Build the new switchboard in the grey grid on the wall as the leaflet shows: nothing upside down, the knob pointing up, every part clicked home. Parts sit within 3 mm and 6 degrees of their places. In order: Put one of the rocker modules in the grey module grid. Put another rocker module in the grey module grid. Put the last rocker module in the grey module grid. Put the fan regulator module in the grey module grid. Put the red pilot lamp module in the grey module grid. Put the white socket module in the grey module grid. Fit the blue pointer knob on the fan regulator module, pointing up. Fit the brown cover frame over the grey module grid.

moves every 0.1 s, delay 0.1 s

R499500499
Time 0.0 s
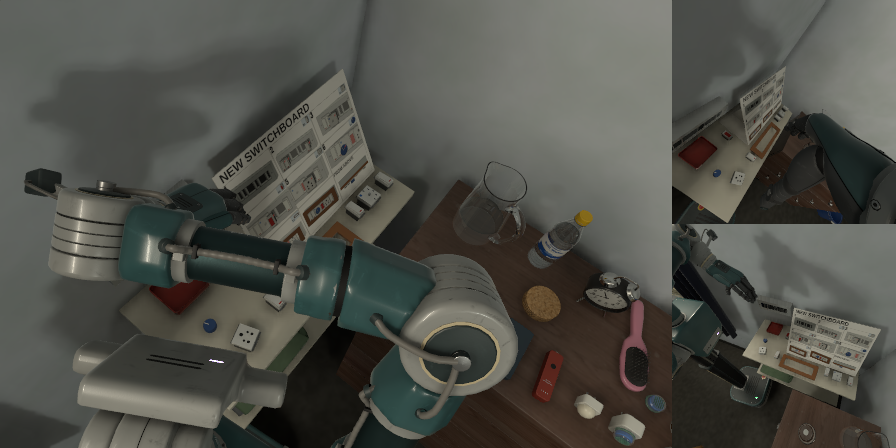C560 R461643325500600500551500586096t515488623i521606624m504606625r487607622l472604602e530598284

R499498499
R498491499e500492500
R498483499e500483500
R498477499e500478500
R499474499e500478500
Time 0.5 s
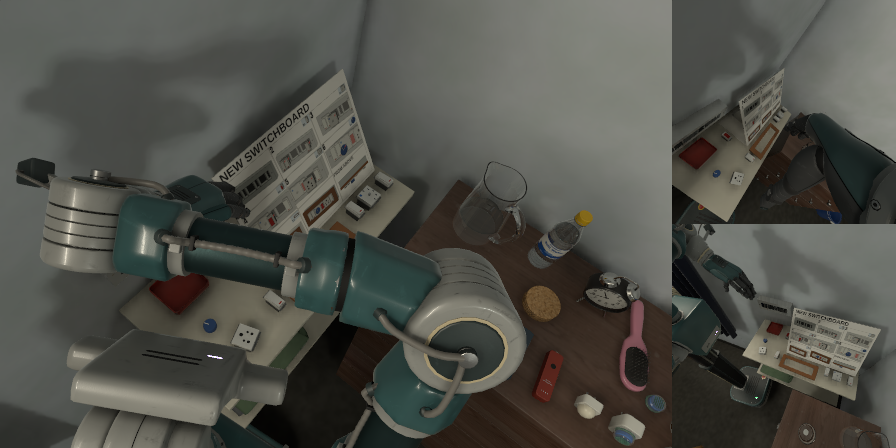C560 R461638325500600500551500586096t515488623i521606624m504606625r487607622l472604602e529594284

R499475499e500478500
R499478500e500479500
R498480500e500480500
R498480499e500480500
R498482499e500480501
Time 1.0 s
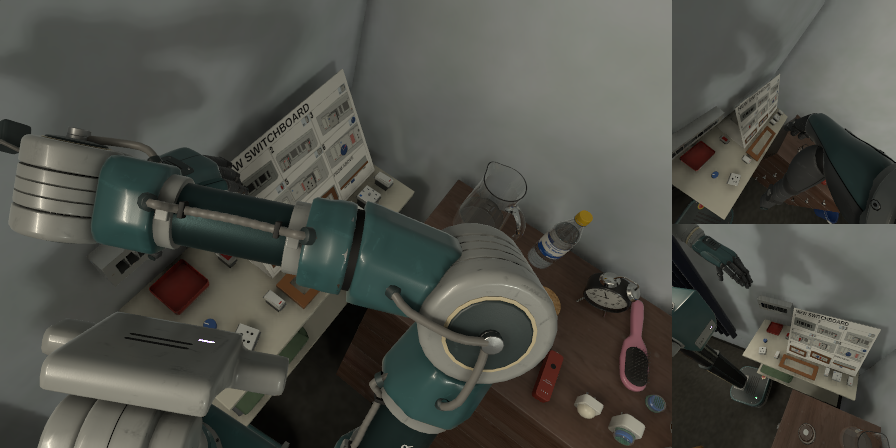C560 R461626325500600500551500586096t515488623i521606624m504606625r487607622l472604602e529583283

R499487499e501481502
hold
hold
hold
hold
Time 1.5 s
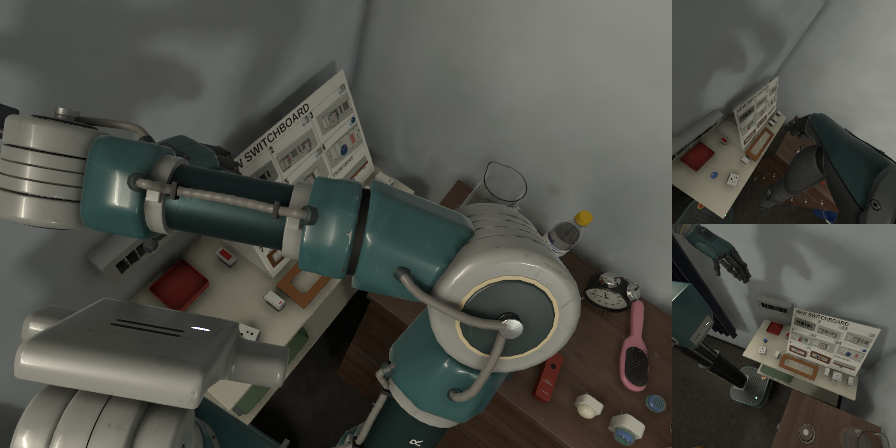C560 R461621325500600500551500586096t515488623i521606624m504606625r487607622l472604602e530576284

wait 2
B500498505
B499494512
B499489521
B499485529
B499481538
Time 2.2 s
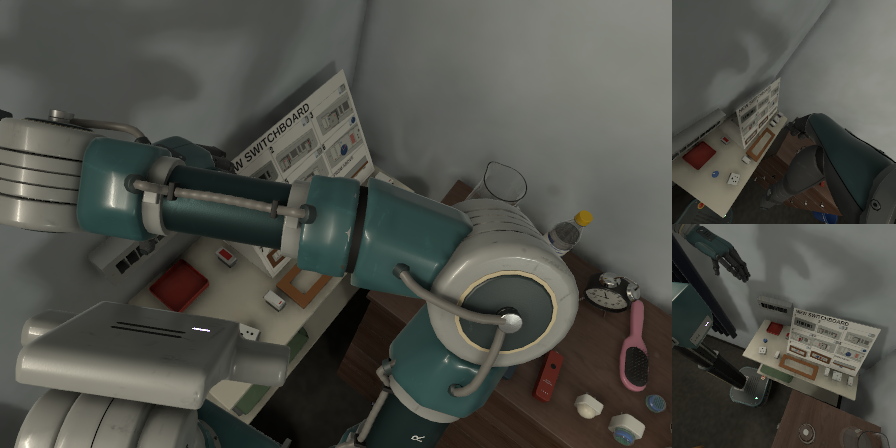C560 R460621324500600500549500587096t515488623i521606624m504606625r487607622l472604602e530576285

B499478545
B499475552
B499472558
B499469564
B499466568
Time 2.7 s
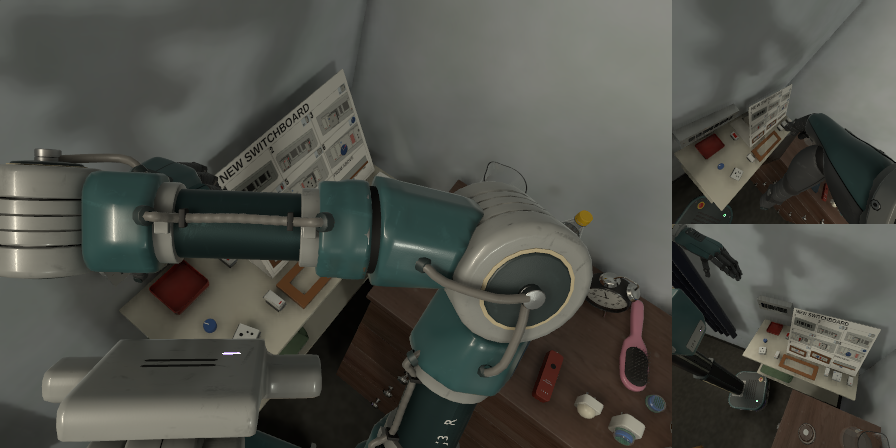C560 R458621316500600500533500595096t515488623i521606624m504606625r487607622l472604602e533576290

B499464573
B499462577
B499460580
B499459582
B499459584
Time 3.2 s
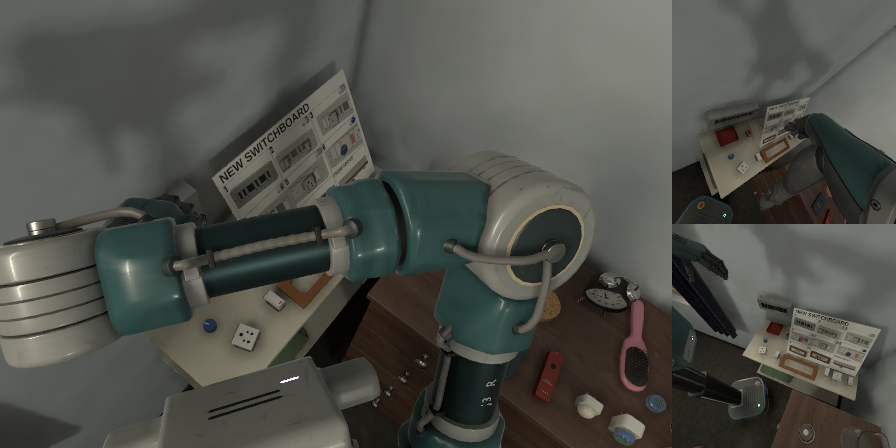C560 R456621303500600500505500600096t515488623i521606624m504606625r487607622l472604602e536576298

B499459584
B499459584
B499460582
B499461580
R499500498 B499462577
